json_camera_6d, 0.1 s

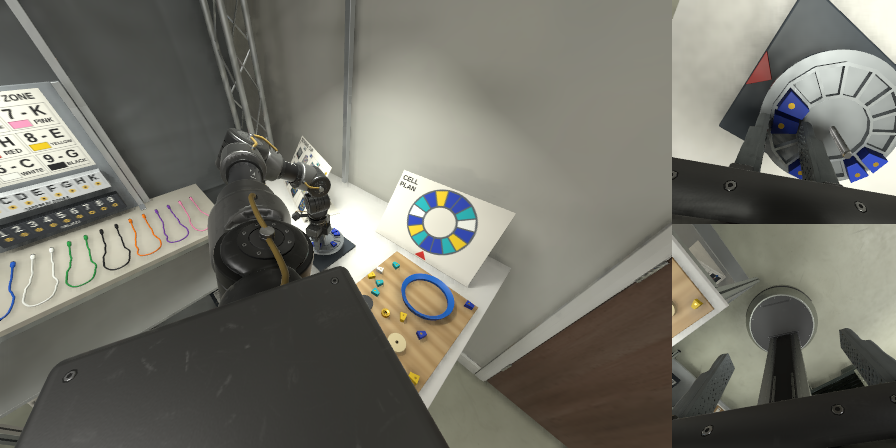R 268 335 205, 0 75 66, 39 61 -69, 110. L -66 81 897, 0 75 66, 41 -60 69, 30. Base. Head 67 41. Camera 719, 0 -75 -66
{"right": {"position": [0.268, 0.335, 0.205], "rotation": [0.921, -0.256, 0.293, 0.389, 0.606, -0.693], "gripper": 0.110}, "left": {"position": [-0.066, 0.081, 0.897], "rotation": [-0.914, -0.270, 0.304, 0.406, -0.601, 0.688], "gripper": 0.030}, "base": [0.000, 0.000, 0.000], "head": [1.170, 0.718]}

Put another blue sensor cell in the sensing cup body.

{"right": {"position": [0.268, 0.336, 0.205], "rotation": [0.921, -0.257, 0.293, 0.389, 0.607, -0.693], "gripper": 0.110}, "left": {"position": [-0.053, 0.077, 0.877], "rotation": [-0.897, -0.290, 0.334, 0.442, -0.591, 0.675], "gripper": 0.034}, "base": [0.000, 0.000, 0.000], "head": [1.170, 0.718]}
